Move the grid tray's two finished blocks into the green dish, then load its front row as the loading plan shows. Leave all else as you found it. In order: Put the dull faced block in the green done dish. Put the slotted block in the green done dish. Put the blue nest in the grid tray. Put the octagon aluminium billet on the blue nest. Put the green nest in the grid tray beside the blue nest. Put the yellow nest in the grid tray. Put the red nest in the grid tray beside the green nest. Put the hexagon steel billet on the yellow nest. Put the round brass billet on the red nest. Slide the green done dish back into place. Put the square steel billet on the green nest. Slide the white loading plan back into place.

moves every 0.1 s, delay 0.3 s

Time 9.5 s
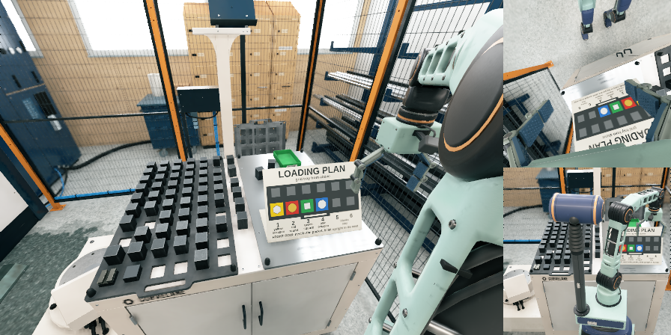C533 R584578348500600500400500496138e540504272

B521473513
B520474512
B518476511
B518477511
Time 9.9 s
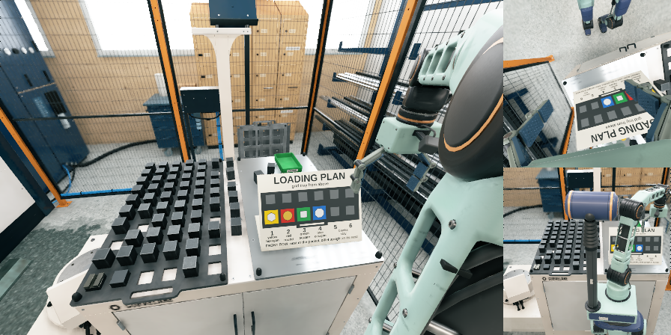C533 R584578348500600500400500496138e540504272

B517478511
B516479510
B515480509
B513482508
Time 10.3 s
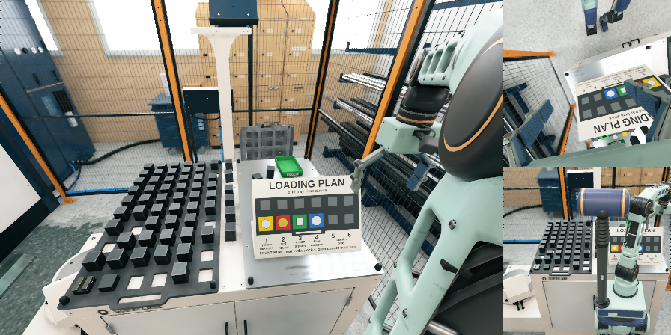C533 R584578348500600500400500496138e540504272

B512484508
B511485507
B511486506
B509488506
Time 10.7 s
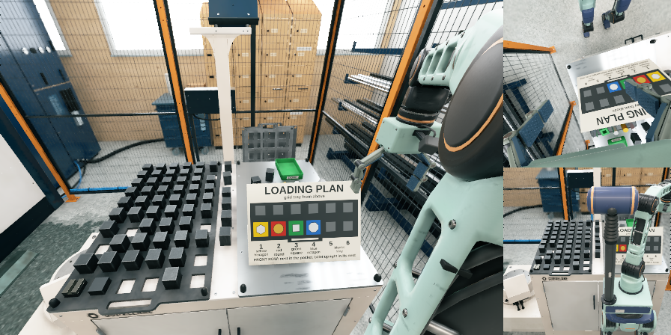C533 R584578348500600500400500496138e540504272

B508490505
B507491504
B506493503
B504495503
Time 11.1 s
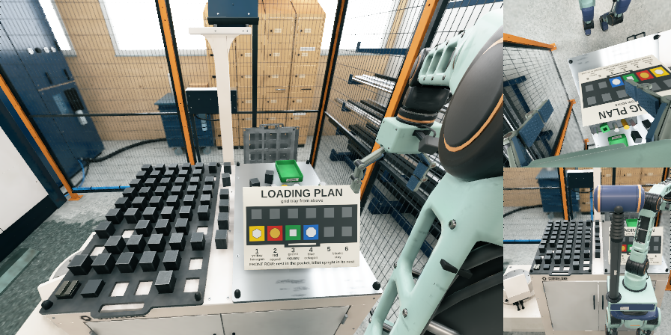C533 R584578348500600500400500496138e540504272

B503496502
B502497501
hold
hold
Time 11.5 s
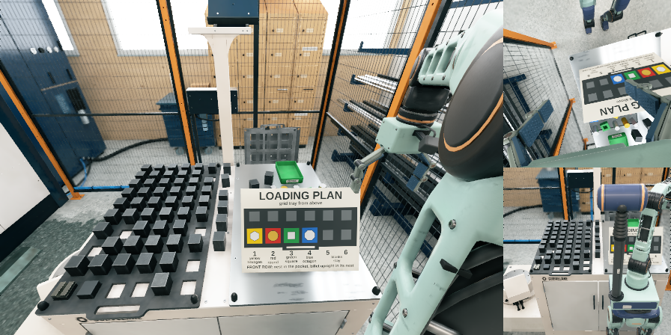C533 R584578348500600500400500496138e540504272

hold
hold
R499501502
R495502506499500499500
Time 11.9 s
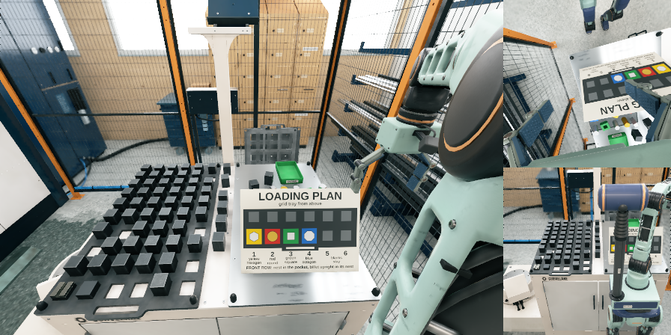C533 R584578348500600500400500496138e540504272

R492504510499501499500
R488506514499502499500
R484507518498501498500
R480508522498501497500
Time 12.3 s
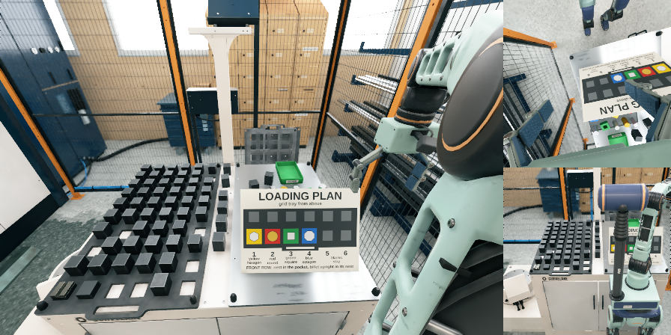C533 R583578349501600500400501496138e540504273

R476510525498502497500
R471512527499502496500e492506520
R466514528499502495500e489506522
R459515530499502495500e488507524
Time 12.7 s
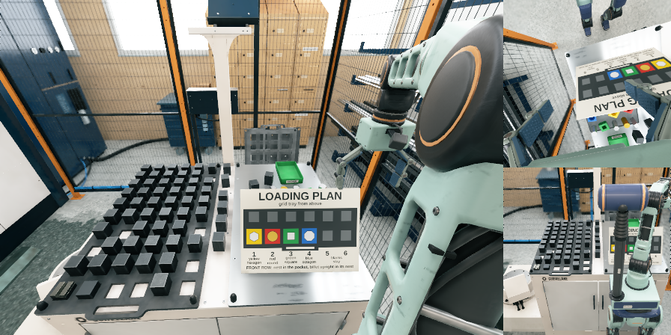C533 R576581357504600497400504498138e540506278

R454517530499503494500e485509525
R447519530500503494500e481511525
R441520529502502493500e477512524
R436521526503502493500e473513522
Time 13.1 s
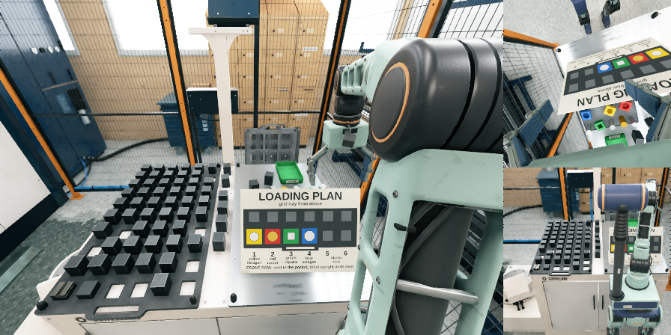C533 R562587369510599494401510502138e537509288

R429523523504502493500e468514521
R424524519505501493500e464516518
R419526513506501493500
R416527506507501494500
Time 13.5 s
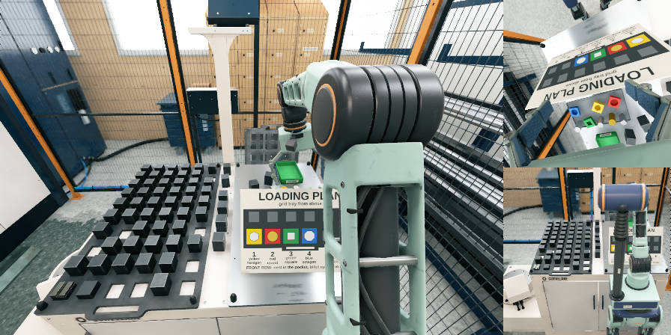C533 R536596382521598495402521506138e526514300

R414527500509501495500
R411527497511500495500
R408527496514497496500
R404528492516495499500
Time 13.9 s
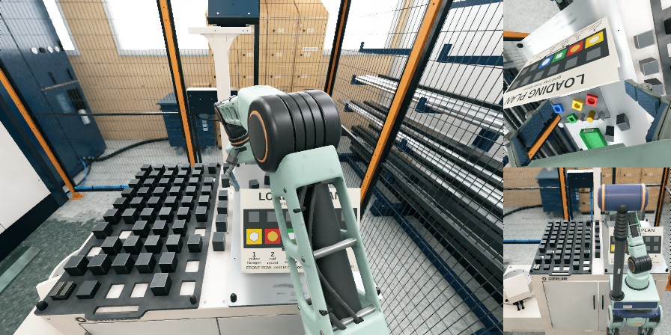C533 R501607389531595502406531511138e509523307

R400539485515494503500
R402548478514494507500e460522482
R411539474515493509500e467517478
R415522466515493510500e469513472
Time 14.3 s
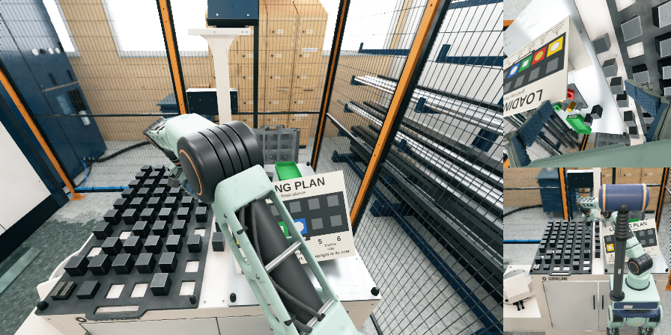C533 R461614388541589522409538515138e485534307

R417520458514493510500e469515469
R423522456512492510500e472515469
R431521454510492509500e475517469
R439517453509493509500e478517470
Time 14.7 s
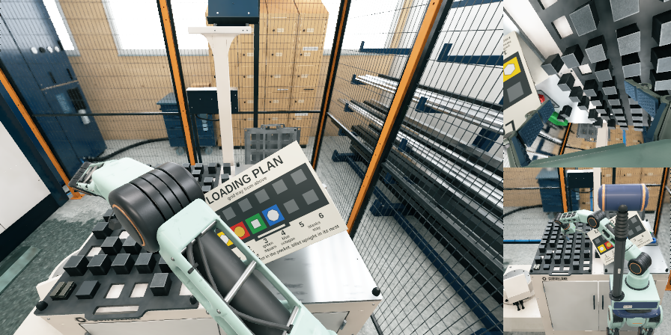C533 R420630375532584544405529513138e466545297

R446517453507493509500
R454516456505494508500
R462513459504495507500
R468511464503495507500
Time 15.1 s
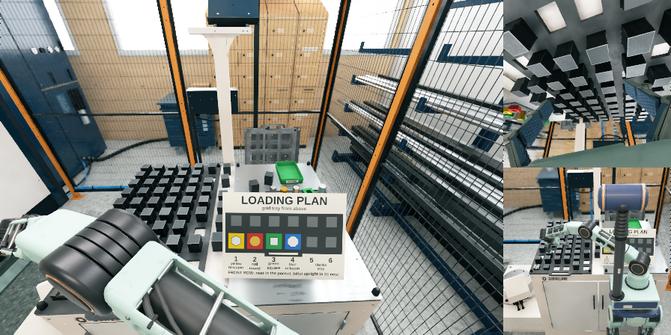C533 R389639355516579559401515507138e454554283

R475509470503496506500
R483507478502497504500
R489505486501497502500e498503496
R494502494
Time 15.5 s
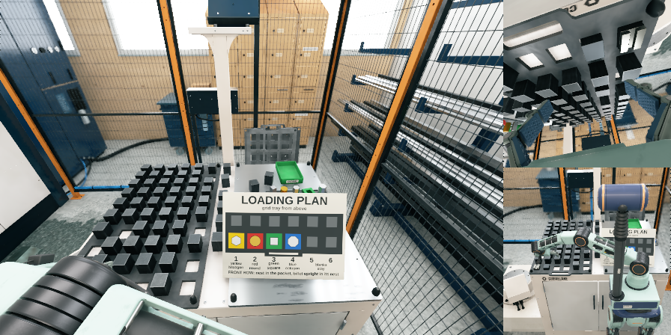C533 R371645336503576565400504500138e449560272

hold
R500500499
hold
hold
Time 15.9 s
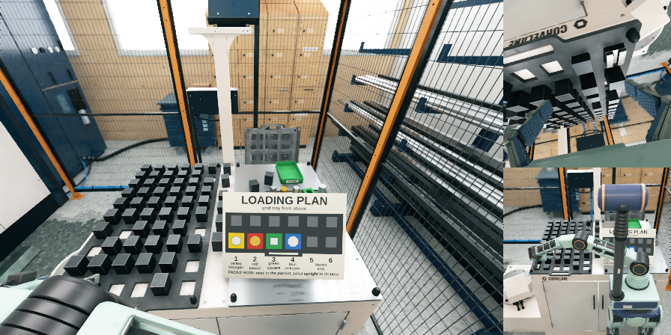C533 R365647330498574567400500497138e447563268

R500504502500501501460
R500508504500502501460
R499512504499502500460
R499515503499502500460
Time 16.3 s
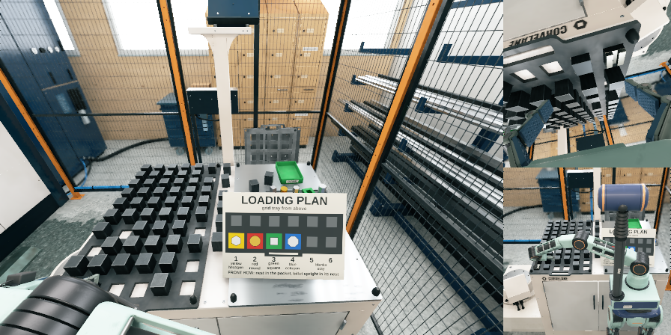C533 R365647329498574567400500496138e447562268

R499517503500501500460
R500518502501501500460
R500518501500501500471
R500519500500500500500
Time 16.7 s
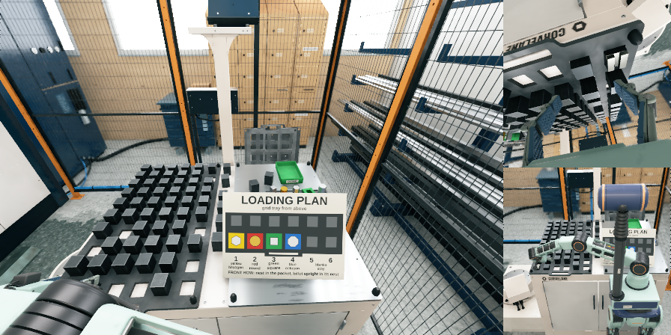C533 R365652331499575566400500499101e446567269

R500518501
R500515500
R500512500
R500509500
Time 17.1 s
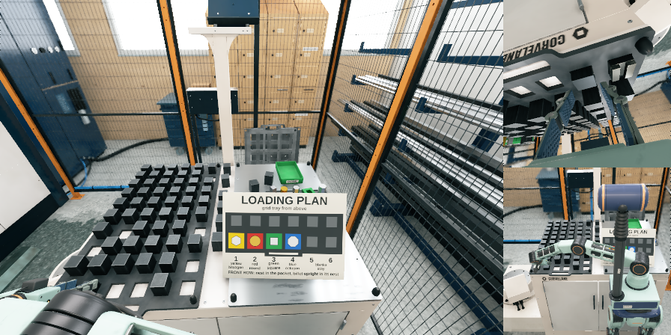C533 R365660331500575567400500501057e444573270

hold
hold
R500500500500500500478
hold
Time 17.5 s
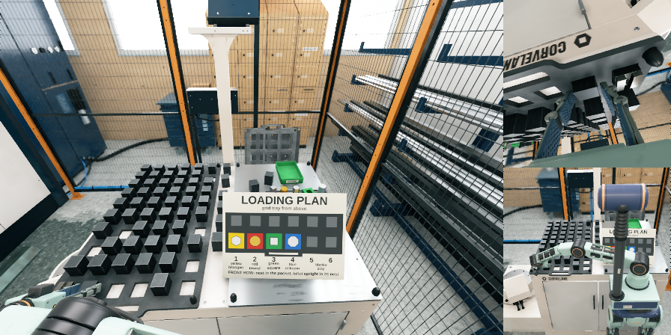C533 R365665331500574567400500500057e443577269

hold
hold
hold
hold
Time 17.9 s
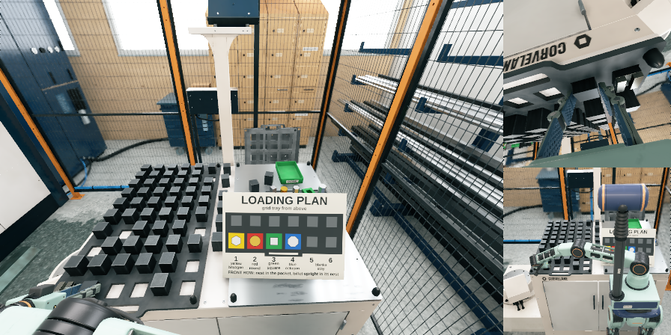C533 R365666331500574567400500500045e443577269

R500494500
R500487500
R500474501
R503465503
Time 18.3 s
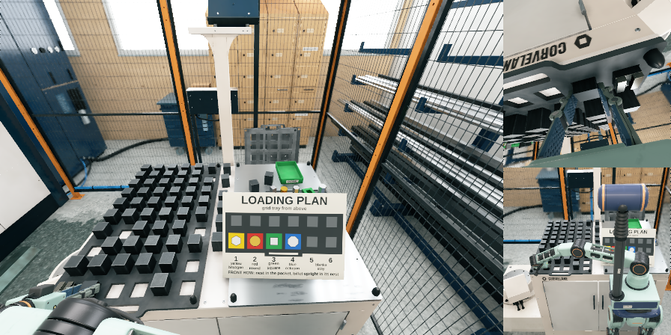C533 R365666331500574567400500500044e443577269

R509457508
R516455515
R524460523
R531470529500500500500
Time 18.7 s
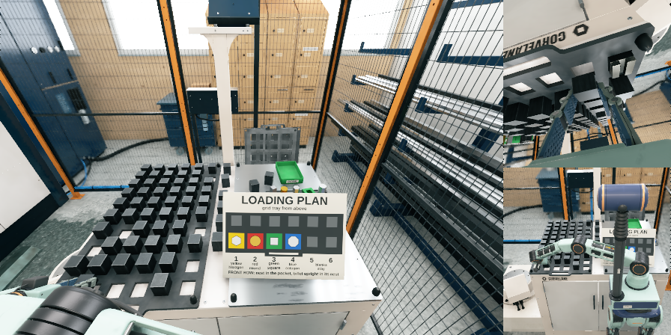C533 R366655332500575567400500500044e445570270

R535478534
R537483535
R539489536
R539494537
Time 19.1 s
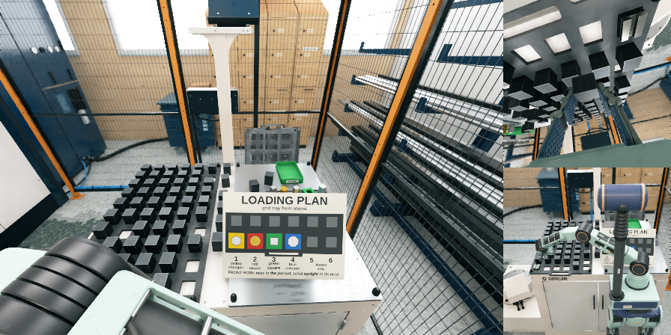C533 R378640343499575567400499499044e453552273

R539498537500499500500e519483518
R539500536
R540501537498500499500
R538502536497500499500
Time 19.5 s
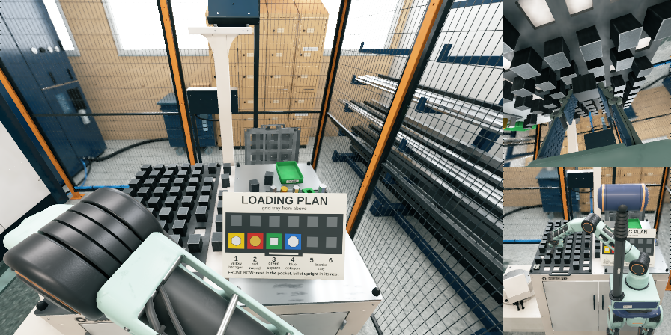C533 R395636360499575567400499499044e462540279

R539503537495500500500
R540502536494500500500
R540501536494500500500
R539502535495499500500
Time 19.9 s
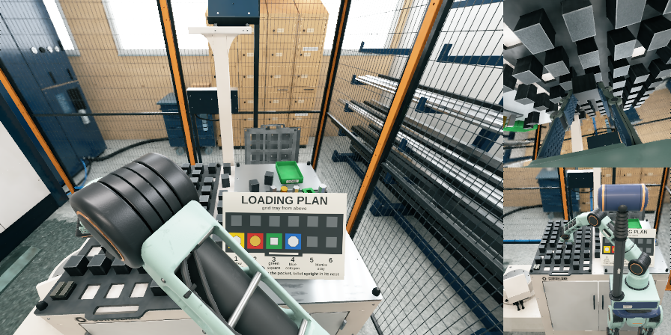C533 R412638376499577563400500498044e470535288

R540501535496499500500
R541500535497499500500
R540499534498500500500
R541500535498500500500
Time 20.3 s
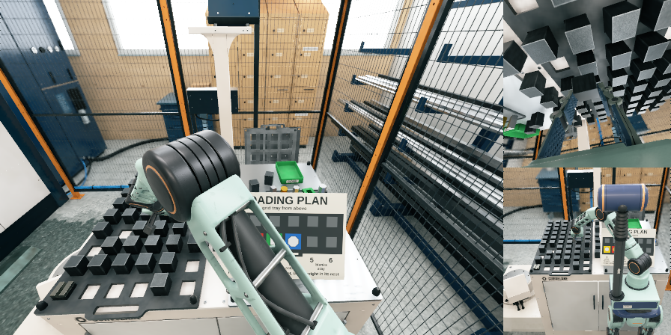C533 R430640392498583556400500497044e481533300

R540499534
R541498535500499500500
R541498533
R542498534
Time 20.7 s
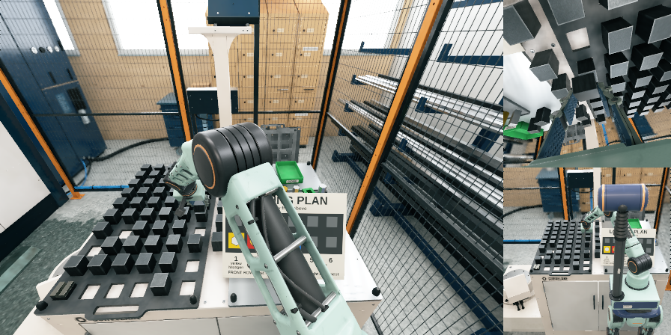C533 R448641407498585553400500497044e492533310

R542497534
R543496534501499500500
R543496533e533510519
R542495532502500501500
